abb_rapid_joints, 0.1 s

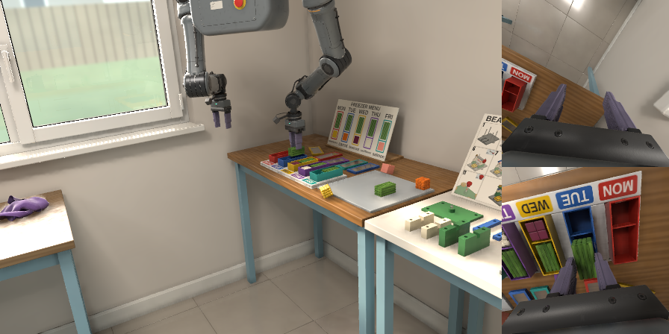R joints 30 5 -71 60 -56 -52 147, 354 7 896, 0 0 -100, 50 86 0, 34. L joints -19 -9 26 110 -8 -90 -29, 285 360 993, 0 0 -100, 18 98 0, 66. Torso joints 720. Base. Camera -1297 -863 1400, 79 54 -30, 54 -84 -9
T_ROB_R: MoveAbsJ [30.4,5.4,-70.7,60.3,-55.6,-52.4,146.9], vmax, fine, tool0;
T_ROB_R: g_MoveTo 34.4;
T_ROB_L: MoveAbsJ [-18.7,-9.2,25.6,110.5,-8.0,-89.6,-29.3], vmax, fine, tool0;
T_ROB_L: g_MoveTo 66.4;
Set_torso [720.4];
Set_base [0.0,0.0,0.0];

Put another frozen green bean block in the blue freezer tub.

T_ROB_R: MoveAbsJ [30.4,4.1,-72.5,55.9,-50.9,-49.9,143.3], vmax, fine, tool0;
T_ROB_R: g_MoveTo 29.6;
Set_base [0.3,0.0,0.0];
